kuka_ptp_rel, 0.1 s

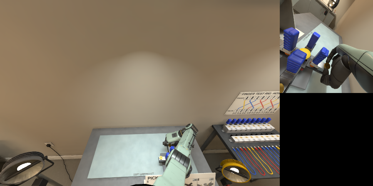R joints 35 40 39 31 -100 -124, 570 -227 108, 0 1 -100, 3 100 1, 12, tips 22 35 128, 25 79 131, 8 52 85, -13 49 76. Torso joints 774. Base. Camera 117 5 1010, 80 5 -60, 7 -100 0

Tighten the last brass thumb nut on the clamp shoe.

GRIP(8.0)
SET_thumb({thumb_x -4.1, thumb_y 1.6, thumb_z 0.1})
SET_index({index_x 4.2, index_y -2.4, index_z 0.1})
